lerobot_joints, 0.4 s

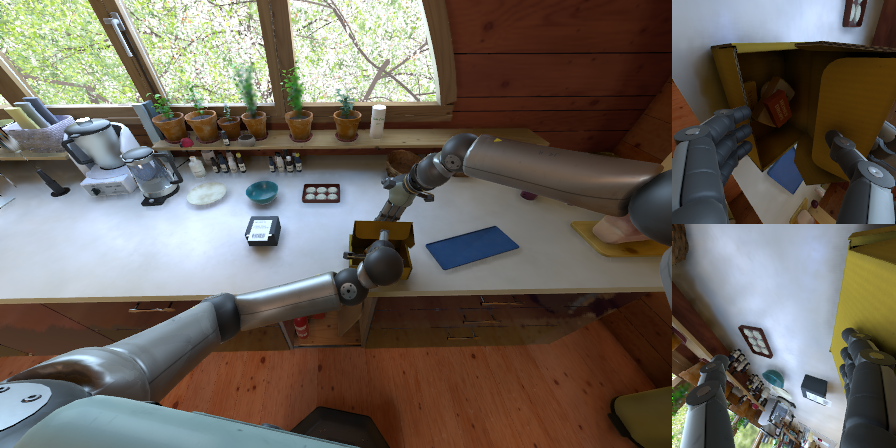R joints 99 27 -108 80 -43 2 -39, 728 -49 189, 43 39 -81, -88 -2 -48, 126, tips 0 -76 145, 23 73 147, 0 74 147, -23 75 146. L joints 38 13 -69 108 20 -90 -132, 573 -53 117, 70 -6 -71, 71 -4 70, 85, tips 0 58 145, 23 -45 147, 0 -45 147, -23 -45 147. Torso joints 713. Base. Head 9 45. Camera 136 12 666, 70 11 -71, 16 -99 0
{"right_j1.pos": 99.5, "right_j2.pos": 26.5, "right_j3.pos": -107.8, "right_j4.pos": 80.5, "right_j5.pos": -43.3, "right_j6.pos": 1.5, "right_j7.pos": -39.2, "right_grip.pos": 100, "right_thumb_x.pos": 0.0, "right_thumb_y.pos": -75.5, "right_thumb_z.pos": 145.0, "right_index_x.pos": 23.0, "right_index_y.pos": 72.6, "right_index_z.pos": 147.1, "right_middle_x.pos": 0.0, "right_middle_y.pos": 73.7, "right_middle_z.pos": 146.9, "right_ring_x.pos": -23.0, "right_ring_y.pos": 74.7, "right_ring_z.pos": 146.1, "left_j1.pos": 38.4, "left_j2.pos": 13.0, "left_j3.pos": -68.9, "left_j4.pos": 107.8, "left_j5.pos": 19.5, "left_j6.pos": -90.2, "left_j7.pos": -132.2, "left_grip.pos": 68, "left_thumb_x.pos": 0.0, "left_thumb_y.pos": 57.7, "left_thumb_z.pos": 144.6, "left_index_x.pos": 23.0, "left_index_y.pos": -45.3, "left_index_z.pos": 146.6, "left_middle_x.pos": 0.0, "left_middle_y.pos": -45.2, "left_middle_z.pos": 146.9, "left_ring_x.pos": -23.0, "left_ring_y.pos": -45.3, "left_ring_z.pos": 146.5, "t1.pos": 713.3, "forward.pos": 0.0, "left.pos": 0.0, "turn_left.pos": 0.0, "pan.pos": 9.0, "tilt.pos": 44.8}

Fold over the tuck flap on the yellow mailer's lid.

{"right_j1.pos": 99.5, "right_j2.pos": 26.5, "right_j3.pos": -107.8, "right_j4.pos": 80.5, "right_j5.pos": -43.5, "right_j6.pos": 1.7, "right_j7.pos": -39.0, "right_grip.pos": 100, "right_thumb_x.pos": 0.0, "right_thumb_y.pos": -75.9, "right_thumb_z.pos": 144.4, "right_index_x.pos": 23.0, "right_index_y.pos": 80.9, "right_index_z.pos": 143.2, "right_middle_x.pos": 0.0, "right_middle_y.pos": 74.7, "right_middle_z.pos": 145.8, "right_ring_x.pos": -23.0, "right_ring_y.pos": 74.2, "right_ring_z.pos": 146.4, "left_j1.pos": 44.5, "left_j2.pos": 13.0, "left_j3.pos": -77.3, "left_j4.pos": 105.8, "left_j5.pos": 21.9, "left_j6.pos": -93.2, "left_j7.pos": -123.6, "left_grip.pos": 80, "left_thumb_x.pos": 0.0, "left_thumb_y.pos": 66.5, "left_thumb_z.pos": 143.4, "left_index_x.pos": 23.0, "left_index_y.pos": -51.3, "left_index_z.pos": 146.6, "left_middle_x.pos": 0.0, "left_middle_y.pos": -51.2, "left_middle_z.pos": 146.9, "left_ring_x.pos": -23.0, "left_ring_y.pos": -51.3, "left_ring_z.pos": 146.5, "t1.pos": 713.3, "forward.pos": 0.1, "left.pos": -0.2, "turn_left.pos": 0.0, "pan.pos": 9.0, "tilt.pos": 44.8}
